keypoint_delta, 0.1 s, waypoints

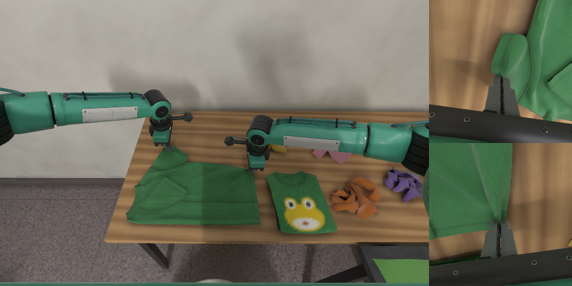R 136 635 425, 0 100 2, 0 -2 100, 3. L -177 598 500, -1 100 3, 0 3 -100, 2. Base. Head 0 49. Camera 1430, 0 75 66, 100 0 0

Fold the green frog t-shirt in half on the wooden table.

R499491482501501525501498516 L500471460499500521499498512 B500500500 E503500
